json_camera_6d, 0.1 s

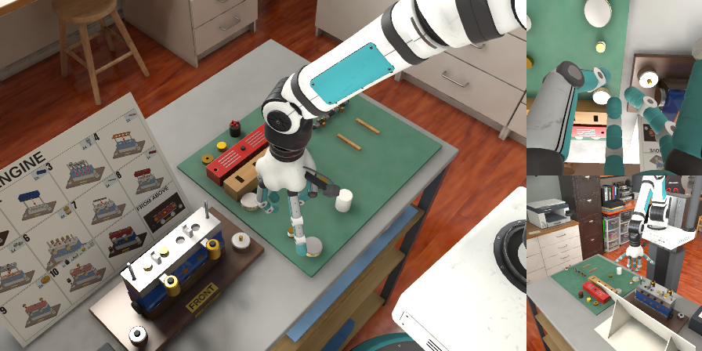R 39 51 993, -1 63 77, -100 -6 4, 24, tips 0 -20 147, 113 -37 129, 12 16 147, -12 16 147, -112 -37 129. Base. Camera 951, 1 -63 -78
{"arm": {"position": [0.039, 0.051, 0.993], "rotation": [-0.071, 0.772, -0.632, -0.997, -0.059, 0.040], "gripper": 0.024, "thumb": [0.000, -0.020, 0.147], "index": [0.113, -0.037, 0.129], "middle": [0.012, 0.016, 0.147], "ring": [-0.012, 0.016, 0.147], "little": [-0.112, -0.037, 0.129]}, "base": [0.000, 0.000, 0.000]}

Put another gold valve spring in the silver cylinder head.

{"arm": {"position": [0.058, 0.072, 1.034], "rotation": [-0.001, 0.780, -0.626, -1.000, -0.004, -0.002], "gripper": 0.024, "thumb": [0.000, -0.020, 0.147], "index": [0.113, -0.037, 0.129], "middle": [0.012, 0.016, 0.147], "ring": [-0.012, 0.017, 0.147], "little": [-0.112, -0.036, 0.129]}, "base": [0.000, 0.000, 0.000]}
